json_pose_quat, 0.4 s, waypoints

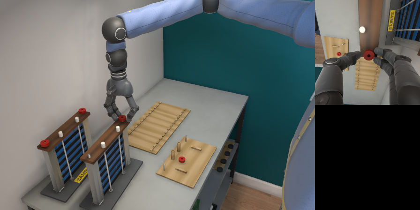R 805 -132 279, 0 0 -100, 100 5 0, 35, tips 0 -29 177, 15 28 178, -15 29 178. Base. Camera 218 637 907, 41 -75 -52, -88 -47 -2
{"arm": {"position": [0.805, -0.132, 0.279], "rotation": [0.002, -0.690, -0.723, 0.000], "gripper": 0.035, "thumb": [0.000, -0.029, 0.177], "index": [0.015, 0.028, 0.178], "middle": [-0.015, 0.029, 0.178]}, "base": [0.000, 0.000, 0.000]}

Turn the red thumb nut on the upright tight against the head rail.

{"arm": {"position": [0.805, -0.133, 0.284], "rotation": [0.003, -0.373, -0.928, 0.001], "gripper": 0.036}}
